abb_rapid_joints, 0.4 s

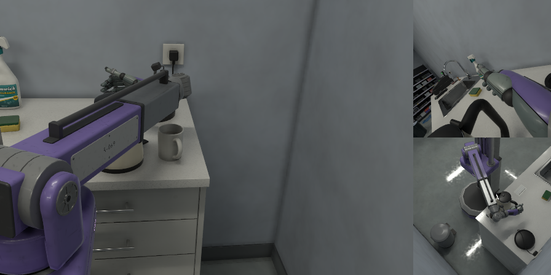R joints -63 85 226 78 -99 -20, 150 660 1085, -90 -34 -29, -37 93 6, 0, tips 64 96 80, 24 89 110, 4 93 116, -14 87 111, -33 77 96. Torso joints 685. Camera 237 -609 1585, 16 88 -45, 99 -15 6
MoveAbsJ [-62.5,85.1,226.0,77.6,-99.0,-19.9], vmax, fine, tool0;
g_MoveTo 0.0;
Set_thumb [64.2,95.8,79.7];
Set_index [23.8,89.0,110.1];
Set_middle [4.5,92.5,115.8];
Set_ring [-13.8,86.9,110.6];
Set_little [-32.8,76.6,96.2];
Set_torso [685.4];

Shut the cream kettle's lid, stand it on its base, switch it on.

MoveAbsJ [-63.9,81.7,249.7,82.1,-101.5,-10.2], vmax, fine, tool0;
Set_thumb [64.2,96.1,79.6];
Set_index [23.8,88.9,110.1];
Set_middle [4.4,93.3,116.2];
Set_ring [-13.8,86.8,111.2];
